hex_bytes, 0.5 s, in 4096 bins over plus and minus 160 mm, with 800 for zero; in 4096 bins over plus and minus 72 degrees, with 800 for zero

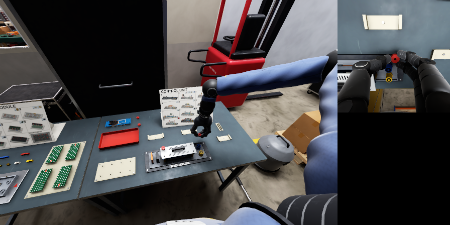R 206 688 516, 0 100 1, 99 0 13, 11, tips 0 -17 176, 15 17 177, -15 16 178. Base. Head -12 43. Camera 775, 0 68 73, 100 0 0

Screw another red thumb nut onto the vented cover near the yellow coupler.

47356D60D8058042FCFFF800800800800800800800800800800800800800800
